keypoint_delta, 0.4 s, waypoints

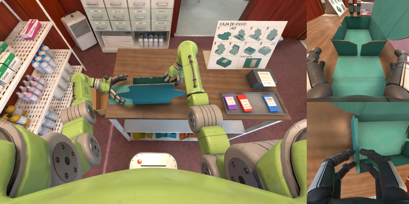R 104 650 458, -19 98 0, -98 -19 -2, 11, tips 18 -15 146, 18 12 146, -18 12 145, -18 -13 146. L -171 682 436, 93 38 1, 2 -1 -100, 126, tips 19 91 135, 18 -91 136, -18 -91 136, -18 92 136. Base. Head 0 63. Camera 737, 0 89 45, 100 0 0

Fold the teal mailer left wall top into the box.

R501492511509503498480495496t500494501i500509501m500509501r500491501 L468475484511514530456547522t500482511i500519510m500519511r500481510 B500500500
